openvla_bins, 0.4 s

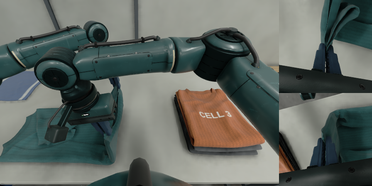R -96 109 351, 21 73 65, -98 16 13, 4. L -95 -31 508, 18 72 67, -98 13 13, 4. Base. Head 0 42. Camera 1334, 0 -74 -67

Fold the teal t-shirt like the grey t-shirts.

136 128 128 128 128 128 3 136 128 128 128 128 128 4 128 135 128 128 128
